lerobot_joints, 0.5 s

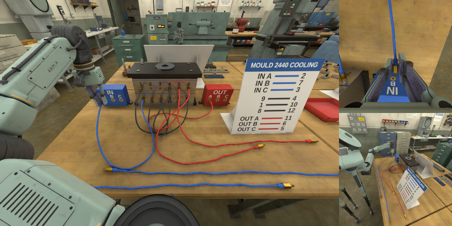R joints -62 108 71 80 -106 -111 -14, 733 178 101, 0 0 -100, 18 98 0, 14. Torso joints 538. Base. Head -14 41. Camera 237 -21 405, 73 -19 -66, -25 -97 0
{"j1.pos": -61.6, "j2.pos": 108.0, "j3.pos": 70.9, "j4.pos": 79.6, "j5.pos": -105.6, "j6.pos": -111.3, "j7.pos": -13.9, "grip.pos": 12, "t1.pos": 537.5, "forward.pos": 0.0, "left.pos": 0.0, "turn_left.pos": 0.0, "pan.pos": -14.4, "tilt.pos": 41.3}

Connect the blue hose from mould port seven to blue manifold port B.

{"j1.pos": -57.7, "j2.pos": 107.8, "j3.pos": 78.3, "j4.pos": 77.2, "j5.pos": -105.1, "j6.pos": -104.9, "j7.pos": -8.9, "grip.pos": 0, "t1.pos": 537.7, "forward.pos": 0.0, "left.pos": 0.0, "turn_left.pos": 0.0, "pan.pos": -14.4, "tilt.pos": 41.1}
